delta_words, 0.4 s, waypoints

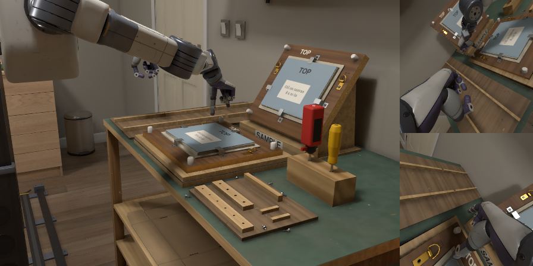R 78 391 1537, 7 100 1, 55 -5 84, 71, tips 15 -12 123, 16 105 124, 6 43 77, -10 40 66, -21 39 60. L -207 290 1602, 0 100 0, -100 0 -1, 5, tips 18 -33 106, 18 -61 108, 6 -43 74, -10 -40 66, -21 -39 60. Base. Camera 493, 0 30 95, 100 0 0

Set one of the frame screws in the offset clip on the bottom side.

R right 2 near 14 ccw 1 close 11t500510502i499484501m500501498l500500500 L right 0 open 1t500500500i500500500m500499500r500500500l500500500
